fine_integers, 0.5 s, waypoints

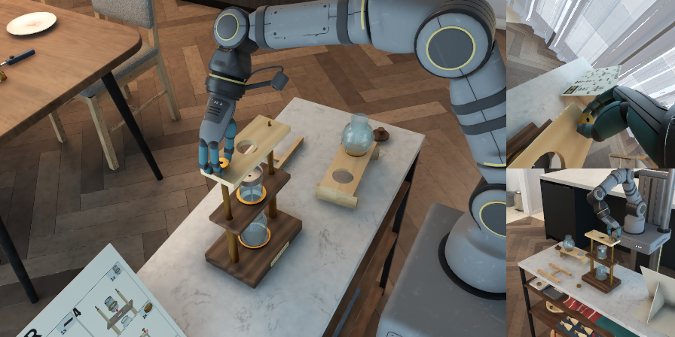R 490 134 304, -1 0 -100, -2 100 0, 17, tips 13 23 104, 18 52 105, 4 52 105. Base. Camera 117 589 843, 41 -60 -69, -85 -52 -5
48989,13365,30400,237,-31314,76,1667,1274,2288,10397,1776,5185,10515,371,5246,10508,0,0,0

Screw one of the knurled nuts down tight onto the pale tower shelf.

49050,13429,30355,-17047,-26288,-23,184,1474,3888,9997,1712,4338,10240,332,4618,10254,9,-13,-1
